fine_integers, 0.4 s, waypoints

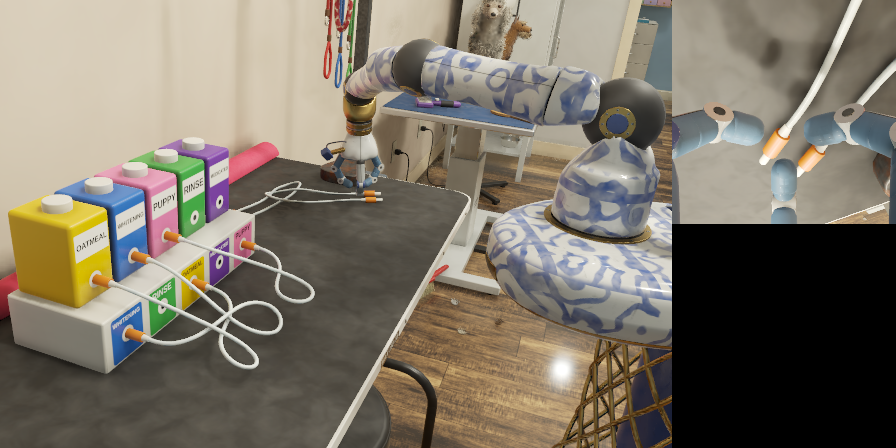R 385 -535 40, -7 -12 -99, 4 -99 12, 29, tips 0 -23 133, 19 12 133, -19 11 132. Base. Camera 529 910 582, -6 -91 -40, -100 4 7
38543,-53487,4018,30218,490,-1122,2943,0,-2295,13267,1946,1170,13275,-1943,1133,13242,0,0,0

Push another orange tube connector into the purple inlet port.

37875,-55542,903,30219,482,-1106,2957,0,-2262,13244,1934,1145,13250,-1905,1132,13235,6,-5,0
